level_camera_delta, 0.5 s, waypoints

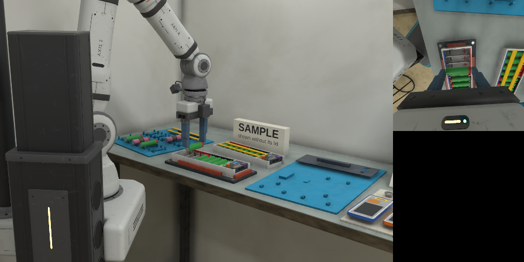R -1 365 1323, 0 100 0, 65 0 76, 64. Camera 1257, 0 25 97, 100 -1 0

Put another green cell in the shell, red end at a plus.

R503507498499499499476
